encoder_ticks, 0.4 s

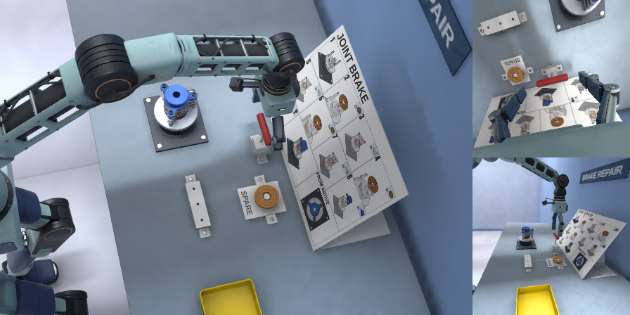R joints -5 50 -1 61 1 68 4, 666 53 958, 1 0 -100, 0 100 0, 123. Torso joints 353. Base. Camera 278 -641 2384, 19 39 -90, 96 -25 9
1986,2616,2032,2747,2061,2825,2092,123,353,0,0,2048

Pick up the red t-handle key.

1984,2633,2032,2763,2062,2789,2095,99,353,0,0,2048
